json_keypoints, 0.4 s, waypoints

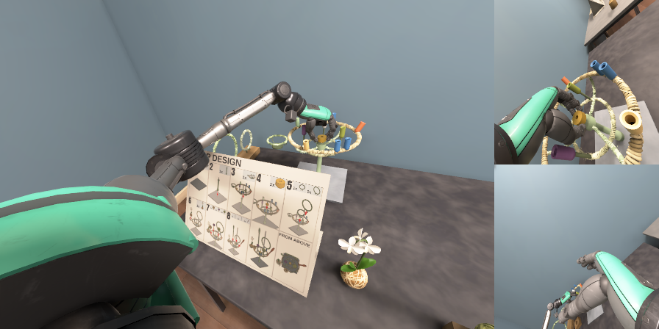R 471 -222 535, 12 99 4, 99 -12 -5, 96, tips 15 -12 123, 21 106 124, 4 106 125, -13 107 122, -28 104 102. L 684 334 204, 25 -4 -97, -66 72 -20, 23, tips 15 -27 124, 24 -65 125, 6 -65 125, -11 -43 56, -22 -42 51. Base. Head 48 28. Camera 153 69 520, 48 66 -57, 73 -67 -15
{"right": {"points": [456.9, -341.2, 530.1, 413.9, -215.3, 537.9, 528.9, -229.0, 532.0], "thumb": [15.0, -12.0, 123.1], "index": [21.1, 105.6, 124.2], "middle": [4.0, 106.3, 125.3], "ring": [-12.5, 106.7, 121.6], "little": [-28.1, 104.4, 102.2]}, "left": {"points": [653.8, 339.3, 319.8, 669.8, 350.0, 199.5, 698.1, 319.0, 208.1], "thumb": [15.4, -27.4, 123.9], "index": [23.9, -65.5, 125.2], "middle": [6.4, -65.1, 125.1], "ring": [-10.5, -43.2, 55.7], "little": [-22.1, -42.0, 50.8]}, "base": [0.0, 0.0, 0.000], "head": [0.843, 0.481]}

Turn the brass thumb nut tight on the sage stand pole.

{"right": {"points": [456.7, -341.7, 530.0, 413.7, -215.8, 537.8, 528.7, -229.5, 532.0]}, "left": {"points": [655.4, 325.0, 320.4, 663.0, 342.3, 199.6, 705.8, 324.6, 209.0], "thumb": [15.9, -24.6, 124.5], "index": [24.0, -68.4, 125.5], "middle": [6.4, -68.1, 125.3], "ring": [-10.8, -43.5, 55.5], "little": [-21.7, -41.9, 50.8]}, "head": [0.842, 0.480]}
